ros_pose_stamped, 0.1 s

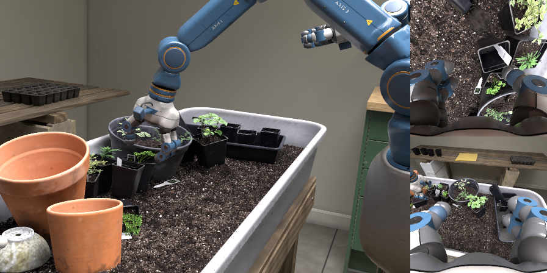R 448 146 406, 55 77 -31, 81 -59 -4, 78, tips 0 -51 116, 15 49 117, -15 49 117. L 362 619 154, 17 18 -97, 69 68 25, 66, tips 0 45 116, 15 -43 117, -15 -43 118. Camera -673 929 455, 89 -39 -25, -39 -92 6
right_pose: {position: {x: 0.4484, y: 0.1460, z: 0.4056}, orientation: {x: -0.727, y: -0.358, z: -0.515, w: 0.279}}
right_gripper: {position: 0.0776}
right_thumb: {thumb_x: 0.0000, thumb_y: -0.0510, thumb_z: 0.1160}
right_index: {index_x: 0.0152, index_y: 0.0494, index_z: 0.1174}
right_middle: {middle_x: -0.0155, middle_y: 0.0488, middle_z: 0.1170}
left_pose: {position: {x: 0.3620, y: 0.6190, z: 0.1537}, orientation: {x: 0.382, y: 0.916, z: 0.118, w: 0.041}}
left_gripper: {position: 0.0656}
left_thumb: {thumb_x: 0.0000, thumb_y: 0.0452, thumb_z: 0.1164}
left_index: {index_x: 0.0153, index_y: -0.0429, index_z: 0.1174}
left_middle: {middle_x: -0.0149, middle_y: -0.0431, middle_z: 0.1175}

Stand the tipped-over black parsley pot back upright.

right_gripper: {position: 0.0785}
right_thumb: {thumb_x: 0.0000, thumb_y: -0.0513, thumb_z: 0.1160}
right_index: {index_x: 0.0152, index_y: 0.0500, index_z: 0.1173}
right_middle: {middle_x: -0.0155, middle_y: 0.0491, middle_z: 0.1170}
left_pose: {position: {x: 0.3539, y: 0.6199, z: 0.1583}, orientation: {x: 0.442, y: 0.883, z: 0.152, w: 0.035}}
left_gripper: {position: 0.0797}
left_thumb: {thumb_x: 0.0000, thumb_y: 0.0519, thumb_z: 0.1162}
left_index: {index_x: 0.0153, index_y: -0.0511, index_z: 0.1171}
left_middle: {middle_x: -0.0149, middle_y: -0.0504, middle_z: 0.1173}
